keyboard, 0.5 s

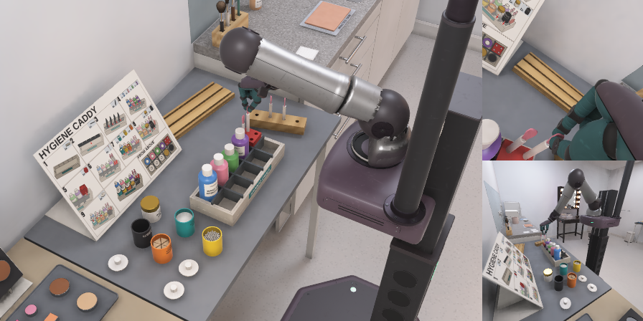R 14 1184 1405, -11 99 6, -80 -13 58, 0, tips 16 39 124, 17 51 126, 7 45 62, -10 43 56, -22 42 51. Base. Camera 1357, 0 71 71, 100 0 0

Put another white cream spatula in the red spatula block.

> f12
